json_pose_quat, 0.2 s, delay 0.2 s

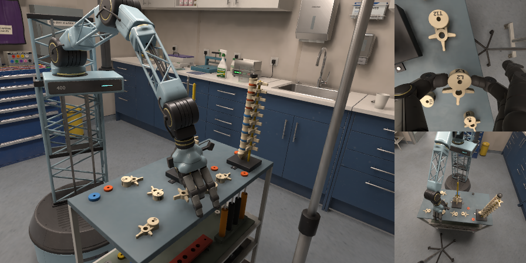R 888 246 54, 4 17 -98, 100 0 4, 41, tips 0 -34 158, 30 96 176, 0 30 160, -30 96 176. Camera 1521 -140 557, -79 49 -36, 50 86 6
{"arm": {"position": [0.888, 0.246, 0.054], "rotation": [0.049, -0.703, -0.705, -0.075], "gripper": 0.041, "thumb": [0.000, -0.034, 0.158], "index": [0.030, 0.096, 0.176], "middle": [0.000, 0.030, 0.160], "ring": [-0.030, 0.096, 0.176]}}

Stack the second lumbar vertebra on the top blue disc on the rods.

{"arm": {"position": [0.887, 0.246, 0.078], "rotation": [0.051, -0.703, -0.705, -0.077], "gripper": 0.026, "thumb": [0.000, -0.029, 0.156], "index": [0.030, 0.095, 0.176], "middle": [0.000, 0.022, 0.158], "ring": [-0.030, 0.095, 0.176]}}
